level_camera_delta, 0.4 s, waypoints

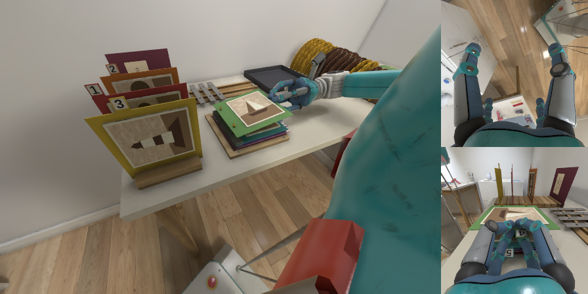R 143 201 369, -93 4 -37, -24 70 67, 2, tips 0 -9 122, 10 0 123, 0 6 123, -6 0 123. L -519 -99 -222, 0 100 -1, 71 1 71, 126, tips 0 73 123, 73 0 123, 0 -73 123, -73 0 123. Base. Head -45 46. Camera 247, 0 72 70, 100 0 0

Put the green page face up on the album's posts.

R499503500501500497498t500527476i461500460m500460458r538500459 L500500500 B500500500 E501500
